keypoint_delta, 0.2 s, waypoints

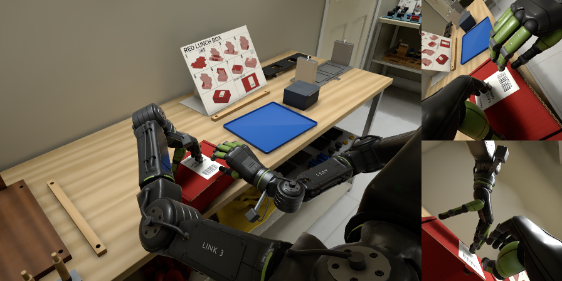R 9 564 682, -54 51 66, -48 -84 26, 24, tips 15 27 124, 21 66 125, 4 66 125, -13 67 122, -27 69 109. L -86 585 691, -4 100 -5, -63 -7 -77, 96, tips 15 12 123, 21 -104 125, 4 -107 127, -12 -107 122, -28 -104 103. Base. Camera 1482, -1 58 82, 100 3 0

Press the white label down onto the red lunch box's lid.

R507498493503503498499495501t500500500i500501501m500500500r500500500l500500500 L536492472497499500498501498t500501501i500499499m500501499l500499499 B500501500
